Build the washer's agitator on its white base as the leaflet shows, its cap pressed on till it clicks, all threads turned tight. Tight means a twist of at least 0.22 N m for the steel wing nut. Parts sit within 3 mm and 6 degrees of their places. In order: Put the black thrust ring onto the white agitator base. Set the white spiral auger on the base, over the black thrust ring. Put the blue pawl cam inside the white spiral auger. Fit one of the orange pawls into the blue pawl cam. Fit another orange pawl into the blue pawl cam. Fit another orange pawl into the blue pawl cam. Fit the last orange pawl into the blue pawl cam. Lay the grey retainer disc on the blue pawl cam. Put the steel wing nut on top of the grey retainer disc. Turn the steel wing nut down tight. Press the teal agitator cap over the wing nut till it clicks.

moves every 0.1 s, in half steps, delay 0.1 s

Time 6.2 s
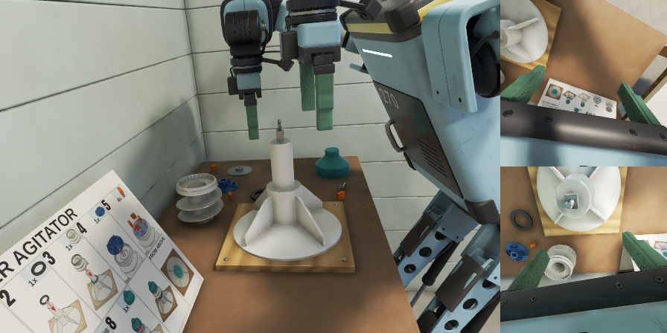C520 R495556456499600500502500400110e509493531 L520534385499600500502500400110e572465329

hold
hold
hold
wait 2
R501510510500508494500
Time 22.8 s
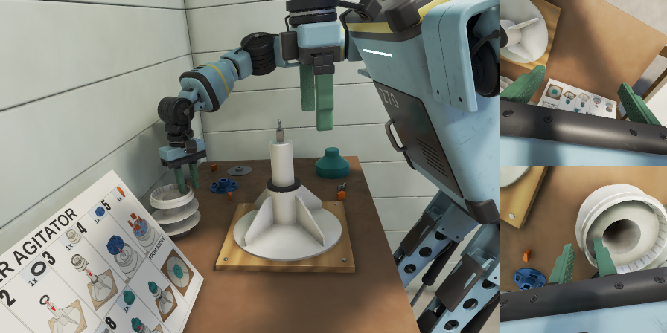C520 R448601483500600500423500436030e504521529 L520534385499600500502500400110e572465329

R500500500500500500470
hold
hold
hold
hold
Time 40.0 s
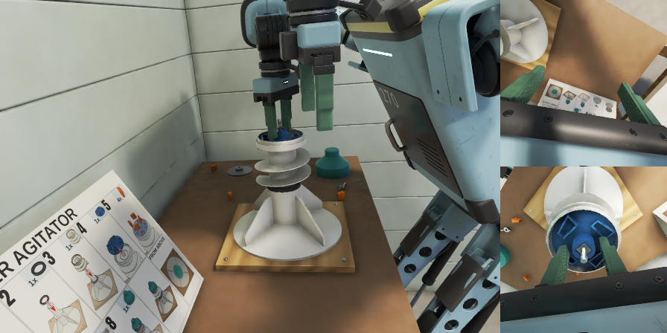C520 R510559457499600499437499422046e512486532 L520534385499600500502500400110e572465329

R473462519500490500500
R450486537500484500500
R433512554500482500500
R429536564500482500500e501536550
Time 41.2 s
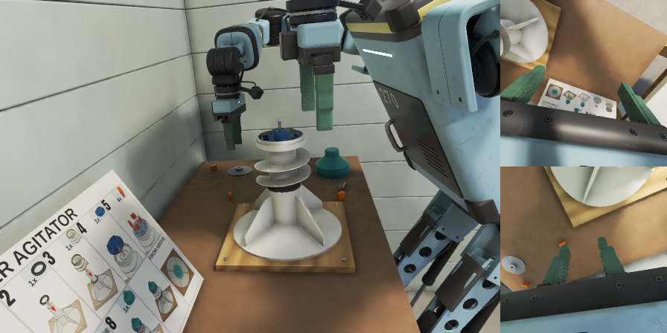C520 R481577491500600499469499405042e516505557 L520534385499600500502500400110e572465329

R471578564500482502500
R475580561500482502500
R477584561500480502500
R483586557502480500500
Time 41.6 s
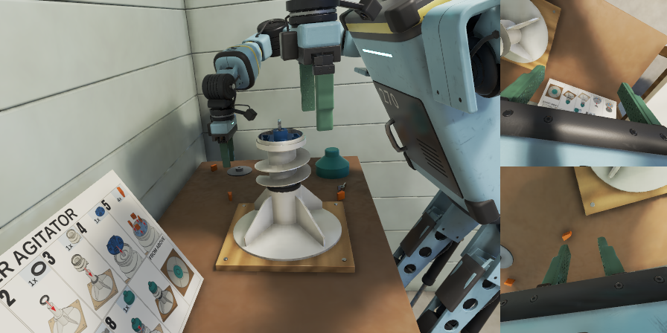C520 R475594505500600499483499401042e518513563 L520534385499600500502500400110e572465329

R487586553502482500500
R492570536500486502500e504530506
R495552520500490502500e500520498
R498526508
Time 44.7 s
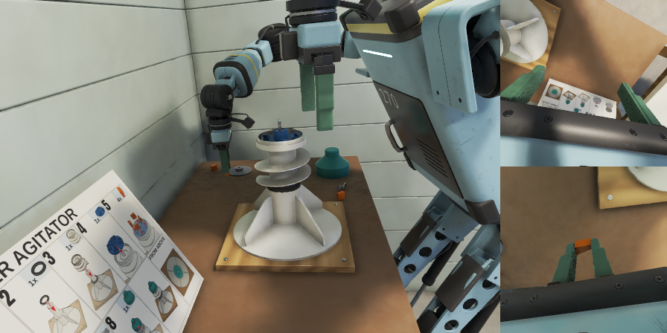C520 R472597509500600500495500400023e519516564 L520534385499600500502500400110e572465329

R517420443500504500500
R519420439500504500500
R523424437500504498500
R525426433500504498500e488454463
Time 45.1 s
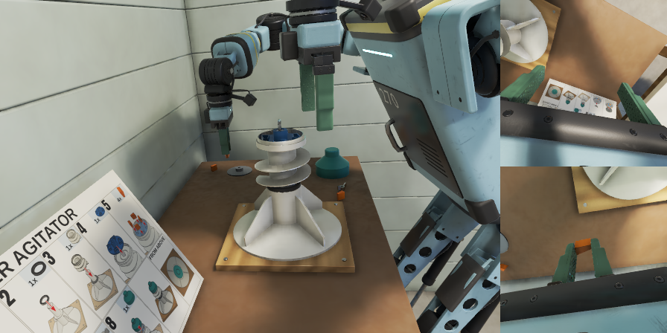C520 R475579496500600500492500400023e517507560 L520534385499600500502500400110e572465329

R531430432500504500500
R535432432500504500500
R541436432500504500500
R545440432500504500500
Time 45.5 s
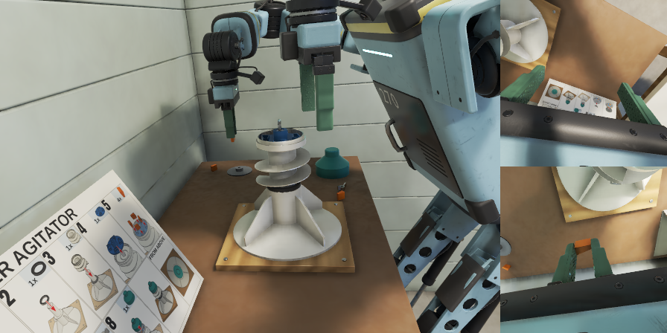C520 R482564481500600500489500401023e514498551 L520534385499600499502499400110e572465329

R551446431500504500500
R557452431500504498500e498462452
R561464435500504498500e499462448
R561480443
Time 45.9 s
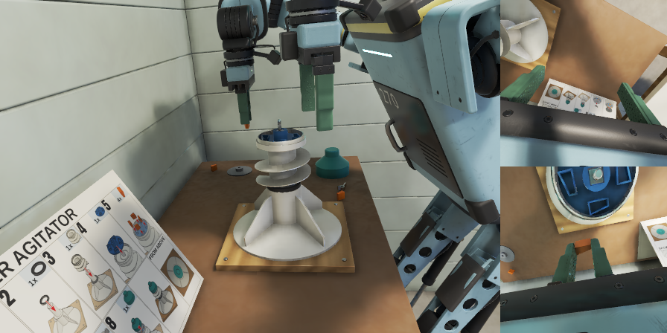C520 R493552466500600500486500401023e513490541 L520534385499600499502499400110e572465329

R546502462500502500500
R525516479
R510516492
R504506498
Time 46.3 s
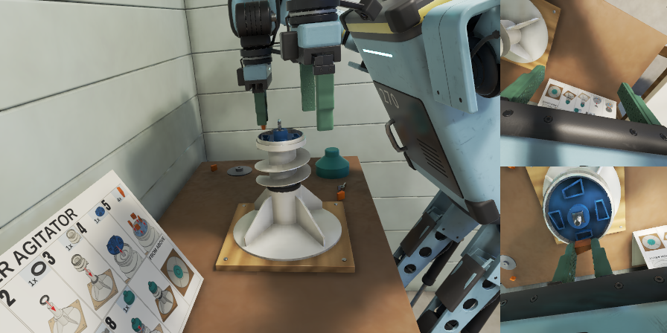C520 R501553458500600500485500401023e512487533 L520534385499600500502500400110e572465329

hold
hold
hold
R498506500
R498510500500502500500
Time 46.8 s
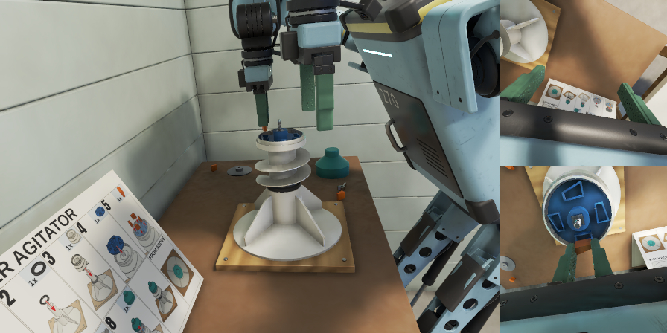C520 R502553458500600500485500401023e512487533 L520534385499600500502500400110e572465329

R500512500
R502512500
R500512500
R500512500
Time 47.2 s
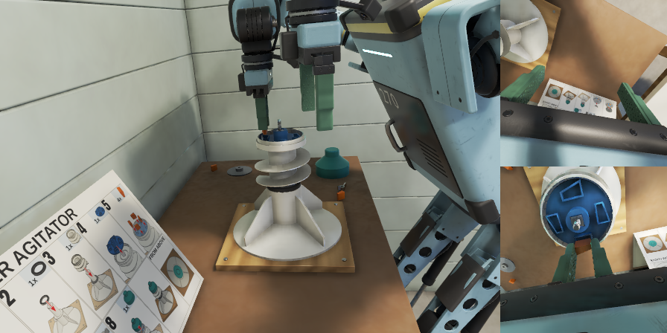C520 R502556458500600500484500401023e511488533 L520534385499600500502500400110e572465329

R500512500
R500512500
R500510500
R500510500
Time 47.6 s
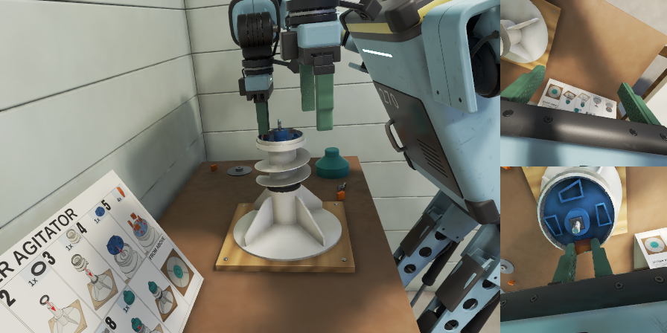C520 R501558458500600500484500401023e511490533 L520534385499600500502500400110e572465329

hold
hold
hold
R500502500500500500510
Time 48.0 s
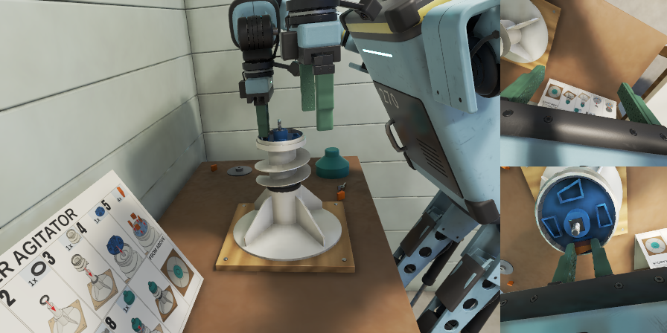C520 R501559458500600500484500401023e510490533 L520534385499600500502500400110e572465329

R500502500500500500508
hold
hold
R500498500
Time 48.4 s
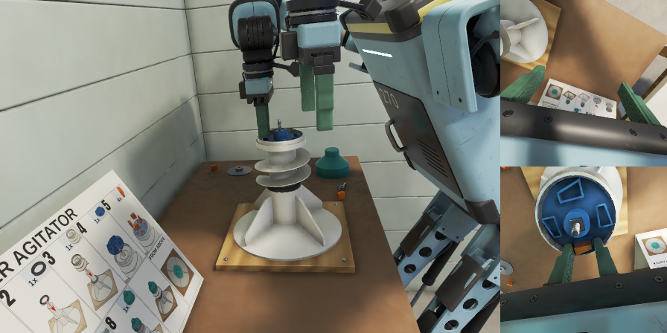C520 R501560458500600500484500401031e510491533 L520534385499600500502500400110e572465329

R500482500
R500464502
R493458516500506502500
R484464535500510502500
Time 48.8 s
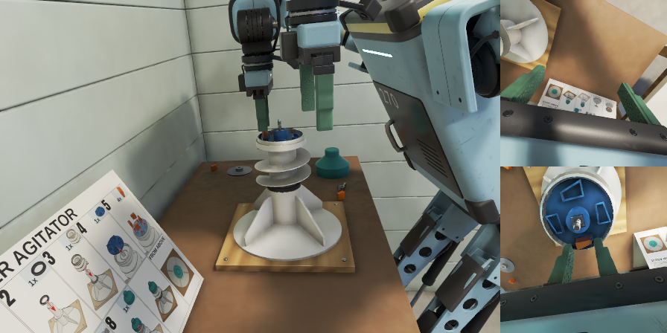C520 R501555458500600500484500401031e511489533 L520534385499600500502500400110e572465329

R473484561500514504500e519490555
R464508584502516504500e522502571
R461528594502516504500e522516577
R461538596502518506500e524522577
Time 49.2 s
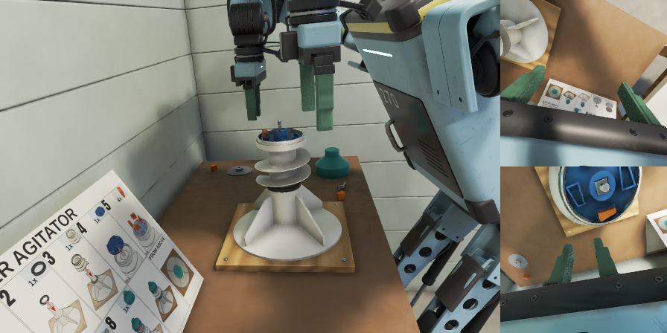C520 R495553473497600501473500404031e515487544 L520534385499600500502500400110e572465329

R461540592502518506500e526522571
R461542592502518504500
R461544592502518504500
R461544592502518506511
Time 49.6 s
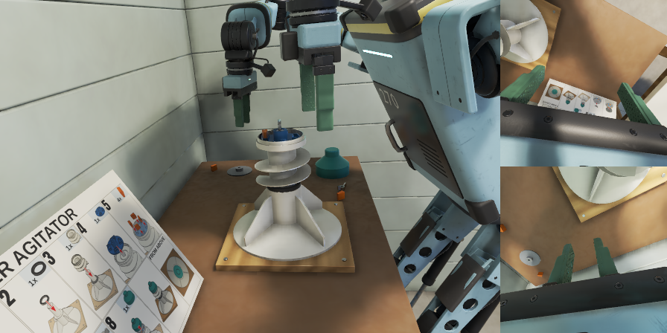C520 R487562494494600503460500408031e521493560 L520534385499600500502500400110e572466329

R463544590502518506500
R463546590502518506500e528524545
R463544590504516506500
R463544590504516506500
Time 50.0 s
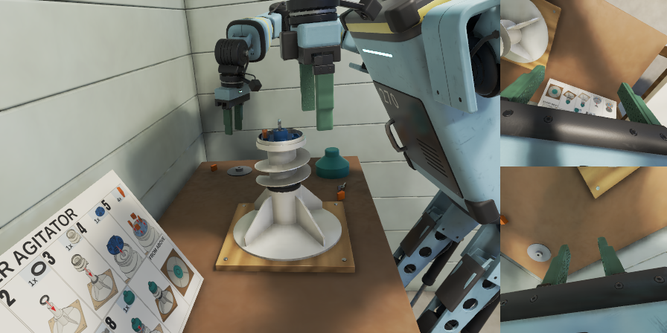C520 R480572514490599505449500414042e527500571 L520534385499600500502500400110e572465329

R463546590504518504500
R461544592502518504500
R463544590502518506500e519520523
R463546590504518506500
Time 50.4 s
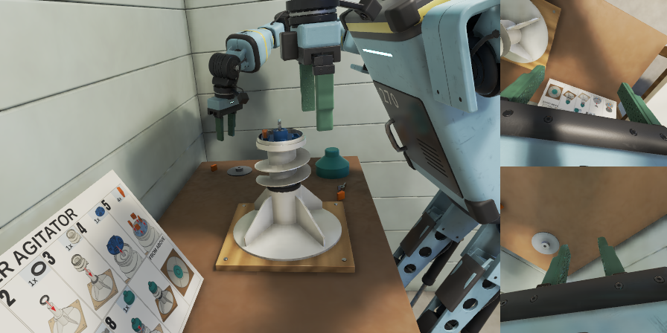C520 R472582534488599509438500422042e532506578 L520534385499600500502500400110e572465329

R463544590504518506500
R463544590504518504500
R463546592504518504500
R463548590504518506500
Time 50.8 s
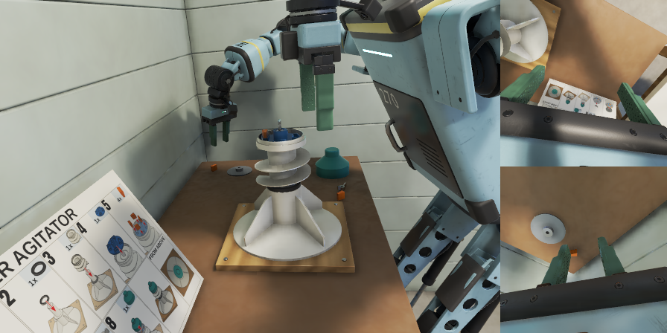C520 R464591554487598514428500431042e535511581 L520534385499600500502500400110e572465329

R463548590504518506500e490524495
R464550588504516504500e485522489
R466556582504516504500
R470562576504518504500
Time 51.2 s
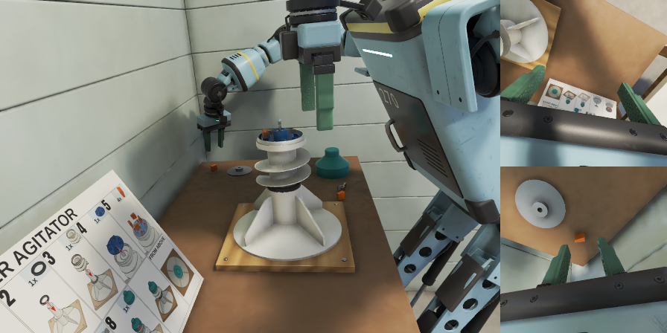C520 R457602574487597518419500441042e533516580 L520534385499600500502500400110e572465329

R477558555504514504500
R485550529504510504500
R495530510502506502500
hold
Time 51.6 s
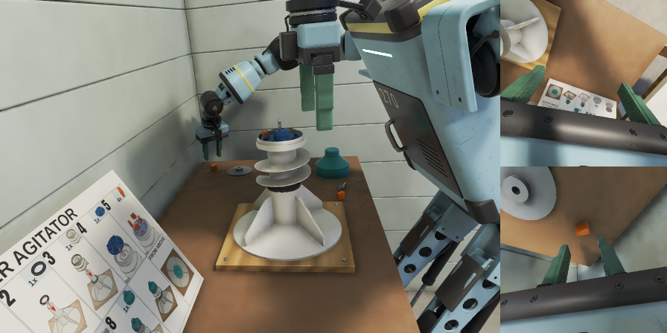C520 R453614584487597522414500449042e529524576 L520534385499600500502500400110e572465329

hold
hold
R500512500
R500522500500498500500
R500528498
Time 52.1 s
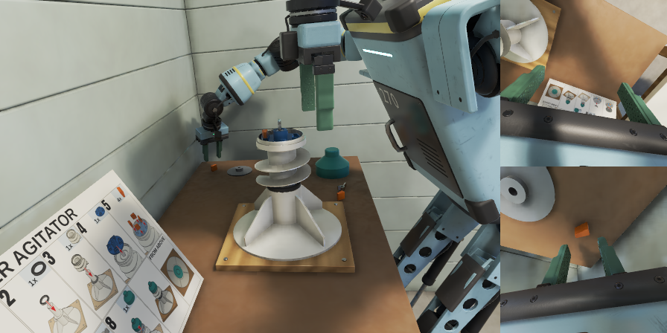C520 R453615584487597522414500449042e528525575 L520534385499600500502500400110e572465329

R498528498
R500526498
R500518500
R500510500
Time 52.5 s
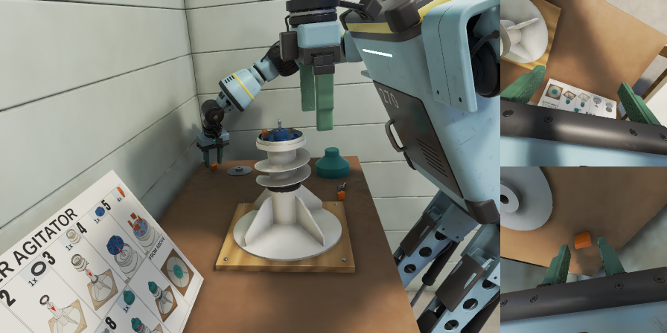C520 R453621584487597522414500448042e527529574 L520534385499600500502500400110e572465329

hold
R500500500
R500500500500500500460
R500500500500500500460
